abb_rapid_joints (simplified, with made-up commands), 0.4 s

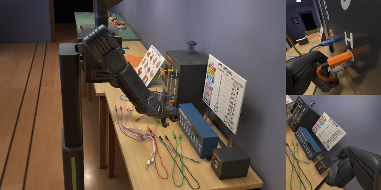R joints 29 127 -82 132 -126 -24 -158, 297 -401 346, 31 14 -94, 85 40 34, 13, tips 14 22 91, 14 58 91, 6 37 62, -9 34 56, -18 33 50. L joints 15 12 -26 59 -38 -67 137, 528 317 31, 50 12 -86, 1 -99 -13, 1, tips 13 -29 89, 15 -47 92, 5 -38 53, -9 -36 47, -18 -35 43. Torso joints 934. Base. Camera -109 -1468 994, 23 88 -42, 97 -22 5
T_ROB_R: MoveAbsJ [28.7,126.6,-81.7,131.6,-126.0,-24.4,-157.9], v10, fine, tool0;
T_ROB_R: g_MoveTo 13.2;
T_ROB_R: Set_thumb [14.0,21.5,90.7];
T_ROB_R: Set_index [14.4,57.7,91.5];
T_ROB_R: Set_middle [5.6,37.0,62.0];
T_ROB_R: Set_ring [-8.5,34.0,55.6];
T_ROB_R: Set_little [-18.2,32.9,49.7];
T_ROB_L: MoveAbsJ [15.5,12.4,-25.8,59.5,-38.0,-67.3,137.2], v10, fine, tool0;
T_ROB_L: g_MoveTo 1.2;
T_ROB_L: Set_thumb [13.1,-28.7,89.4];
T_ROB_L: Set_index [15.3,-47.4,92.0];
T_ROB_L: Set_middle [5.2,-37.8,52.6];
T_ROB_L: Set_ring [-8.7,-35.8,46.8];
T_ROB_L: Set_little [-18.3,-34.6,43.0];
Set_torso [934.4];
Set_base [0.0,0.0,0.0];

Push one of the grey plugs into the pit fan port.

T_ROB_R: MoveAbsJ [28.6,126.5,-81.5,131.6,-126.0,-24.3,-157.8], v10, fine, tool0;
T_ROB_R: g_MoveTo 13.3;
T_ROB_R: Set_thumb [14.1,22.0,90.7];
T_ROB_R: Set_index [14.1,57.2,91.4];
T_ROB_R: Set_middle [5.6,36.8,61.5];
T_ROB_R: Set_ring [-8.5,34.0,55.7];
T_ROB_R: Set_little [-17.9,33.0,49.0];
T_ROB_L: MoveAbsJ [16.1,12.0,-25.8,58.6,-38.2,-67.3,137.2], v10, fine, tool0;
T_ROB_L: g_MoveTo 3.5;
T_ROB_L: Set_thumb [14.6,-26.1,90.0];
T_ROB_L: Set_index [14.8,-52.6,91.5];
T_ROB_L: Set_middle [5.2,-36.5,60.4];
T_ROB_L: Set_ring [-8.7,-34.1,53.5];
T_ROB_L: Set_little [-17.7,-33.5,48.7];
Set_base [-0.2,-0.2,0.0];
